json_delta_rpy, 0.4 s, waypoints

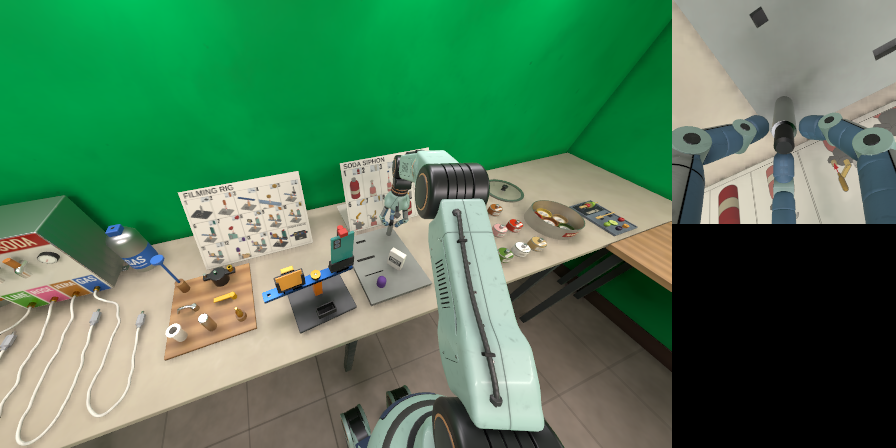R 585 -239 874, -1 1 -100, 87 50 -1, 28, tips 0 -22 146, 19 11 146, -19 11 147. Base. Head -19 46. Camera 50 184 1520, 66 -23 -72, -32 -95 0

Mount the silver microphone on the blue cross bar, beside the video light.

{"arm": {"position": {"x": -0.2, "y": -0.5, "z": -1.0}, "rotation": {"roll": 0.0, "pitch": -0.1, "yaw": 0.0}, "grip": 0.13, "thumb": {"thumb_x": 0.0, "thumb_y": 4.0, "thumb_z": 0.0}, "index": {"index_x": -4.0, "index_y": -2.0, "index_z": 0.0}, "middle": {"middle_x": 5.0, "middle_y": -3.0, "middle_z": -1.0}}, "base": {"forward": 0.0, "left": -0.4, "turn_left": 0.0}, "head": {"pan": 0.5, "tilt": 0.0}}
